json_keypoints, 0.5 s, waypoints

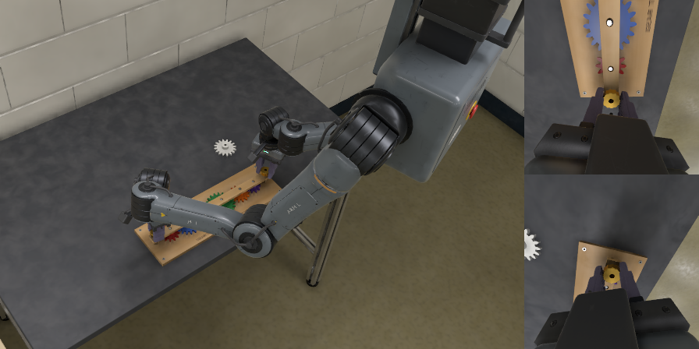R 368 -40 900, 0 0 -100, -99 -14 0, 29. L 480 332 901, -1 -1 -100, -88 48 0, 29. Base. Camera -182 1101 2342, 29 -59 -76, -83 -55 11
{"right": {"points": [367.6, -40.1, 1019.6, 391.6, -36.8, 899.6, 343.6, -43.7, 899.6]}, "left": {"points": [481.0, 332.9, 1021.1, 459.0, 343.6, 901.2, 501.6, 320.2, 901.1]}, "base": [0.0, 0.0, 0.000]}

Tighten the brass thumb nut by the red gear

{"right": {"points": [366.3, -39.4, 1019.7, 372.6, -48.1, 899.8, 361.2, -31.7, 899.7]}, "left": {"points": [480.3, 333.8, 1020.6, 480.6, 343.3, 900.6, 479.9, 323.3, 900.7]}, "base": [0.0, 0.4, 0.001]}
